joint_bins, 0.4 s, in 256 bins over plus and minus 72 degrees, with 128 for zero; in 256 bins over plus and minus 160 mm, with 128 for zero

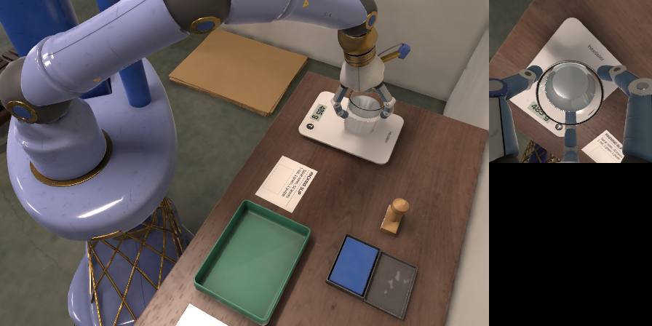R joints -65 53 39 77 -43 45 147, 87 640 91, 1 32 -95, 84 -51 -17, 82, tips 0 -50 146, 42 24 147, -43 25 146. Torso joints 534. Camera 642 191 723, -59 17 -79, 28 96 0

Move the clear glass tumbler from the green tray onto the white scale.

132 120 135 127 131 137 125 206 128 120 128 136 133 128 121 132 128 128
